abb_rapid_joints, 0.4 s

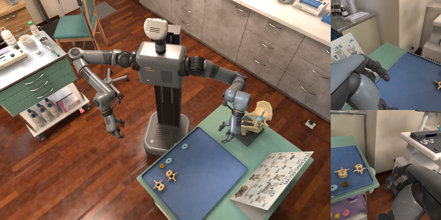R joints 44 96 -51 141 71 -38 69, 484 -145 225, -12 44 -89, 99 15 -6, 28, tips 17 16 108, 27 77 109, 6 43 74, -13 40 67. L joints -19 62 42 131 77 -82 52, 444 416 299, 11 -46 -88, -91 -40 10, 35, tips 17 -11 123, 27 -81 125, 6 -44 75, -13 -40 66. Torso joints 663. Base. Camera 1070 269 1389, -55 -14 -82, -20 98 -3
T_ROB_R: MoveAbsJ [44.2,96.0,-51.2,140.8,71.4,-38.1,69.4], vmax, fine, tool0;
T_ROB_R: g_MoveTo 27.7;
T_ROB_R: Set_thumb [17.5,15.8,107.5];
T_ROB_R: Set_index [26.7,76.7,109.2];
T_ROB_R: Set_middle [5.6,43.4,74.4];
T_ROB_R: Set_ring [-13.1,40.3,66.6];
T_ROB_L: MoveAbsJ [-19.3,61.6,41.7,131.5,77.4,-82.2,52.0], vmax, fine, tool0;
T_ROB_L: g_MoveTo 34.8;
T_ROB_L: Set_thumb [17.0,-11.3,123.4];
T_ROB_L: Set_index [26.7,-81.2,124.9];
T_ROB_L: Set_middle [5.6,-43.8,75.2];
T_ROB_L: Set_ring [-13.1,-39.7,66.3];
Set_torso [662.8];
Set_base [0.0,0.0,0.0];

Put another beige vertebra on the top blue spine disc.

T_ROB_R: MoveAbsJ [44.2,96.0,-51.2,140.8,71.5,-38.1,69.4], vmax, fine, tool0;
T_ROB_R: g_MoveTo 27.6;
T_ROB_R: Set_thumb [17.4,15.9,107.5];
T_ROB_R: Set_index [26.8,76.5,109.2];
T_ROB_R: Set_middle [5.6,43.5,74.0];
T_ROB_R: Set_ring [-13.2,40.3,66.7];
T_ROB_L: MoveAbsJ [-5.5,71.0,19.9,127.1,75.4,-72.3,55.7], vmax, fine, tool0;
T_ROB_L: g_MoveTo 35.1;
T_ROB_L: Set_thumb [16.9,-11.4,123.3];
T_ROB_L: Set_index [26.9,-81.4,124.9];
T_ROB_L: Set_middle [5.6,-43.9,75.7];
T_ROB_L: Set_ring [-13.2,-39.7,66.4];
